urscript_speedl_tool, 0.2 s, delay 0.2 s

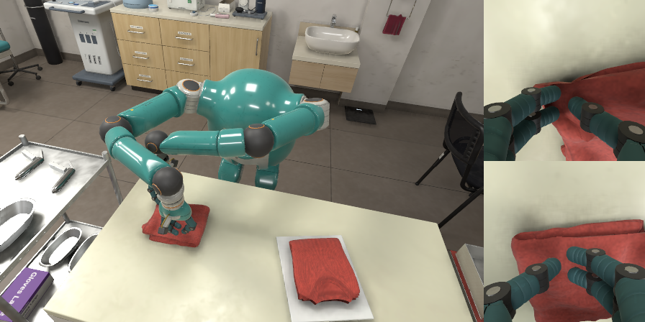R -148 728 529, 2 99 13, -97 -1 22, 5, tips 0 -12 145, 12 10 147, -12 10 146. L -229 753 664, -2 100 -9, 87 -3 -49, 7, tips 0 13 145, 12 -12 146, -12 -12 146. Base. Camera 1545, 3 64 76, 100 -5 0

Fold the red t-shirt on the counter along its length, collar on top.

speedl(in_tool([-0.002, 0.126, -0.003, 0.00, -0.04, 0.00]), a=5) # right
rq_move(238) # right
set_thumb([0.000, 0.000, 0.000]) # right
set_index([0.000, 0.000, 0.000]) # right
set_middle([0.000, 0.000, 0.000]) # right
speedl(in_tool([0.000, 0.000, 0.000, 0.00, 0.00, 0.00]), a=5) # left
rq_move(239) # left
set_thumb([0.000, 0.000, 0.000]) # left
set_index([0.000, 0.000, 0.000]) # left
set_middle([0.000, 0.000, 0.000]) # left
set_base([0.000, 0.000, 0.00])
